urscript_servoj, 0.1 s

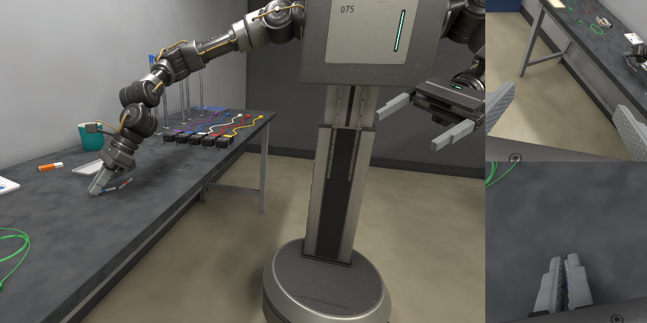R joints 28 68 -48 86 -31 -39 -70, 543 -629 816, 54 -35 -77, -54 -84 0, 6. L joints 42 38 -44 136 -57 -35 -76, 467 60 1021, 49 -74 -47, -73 -64 24, 110. Torso joints 764. Camera 1012 -88 1128, -89 -27 -35, -30 95 2
servoj([0.4902, 1.1861, -0.8363, 1.5046, -0.5467, -0.6796, -1.2253]) # right
rq_move(240) # right
servoj([0.7340, 0.6583, -0.7644, 2.3654, -0.9912, -0.6123, -1.3307]) # left
rq_move(0) # left
set_torso([0.764])

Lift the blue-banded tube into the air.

servoj([0.4905, 1.1856, -0.8365, 1.5035, -0.5465, -0.6793, -1.2261]) # right
rq_move(254) # right
